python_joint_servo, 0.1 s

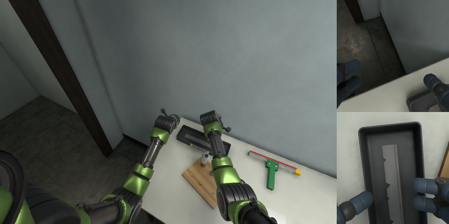R joints -17 31 64 -32 -67 -147, 684 -114 897, -5 -21 -98, -97 25 0, 44, tips 0 -31 129, 12 30 131, -12 30 131. L joints -10 14 92 0 -54 138, 678 178 937, 37 37 -85, 76 -65 5, 80, tips 0 49 145, 12 -48 146, -12 -48 147. Torso joints 683. Base. Camera 112 20 1689, 66 17 -73, 24 -97 0
right.servo_j([-0.304, 0.542, 1.120, -0.550, -1.170, -2.568])
right.gripper.move(0.044)
right.move_thumb(0.000, -0.031, 0.129)
right.move_index(0.012, 0.030, 0.131)
right.move_middle(-0.012, 0.030, 0.131)
left.servo_j([-0.171, 0.237, 1.606, 0.005, -0.936, 2.407])
left.gripper.move(0.080)
left.move_thumb(0.000, 0.049, 0.145)
left.move_index(0.012, -0.048, 0.146)
left.move_middle(-0.012, -0.048, 0.147)
torso.move(0.683)
base.move(0.000, 0.000, 0.000)

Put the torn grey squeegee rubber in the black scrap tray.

right.servo_j([-0.304, 0.552, 1.242, -0.526, -1.286, -2.641])
left.move_thumb(0.000, 0.050, 0.145)
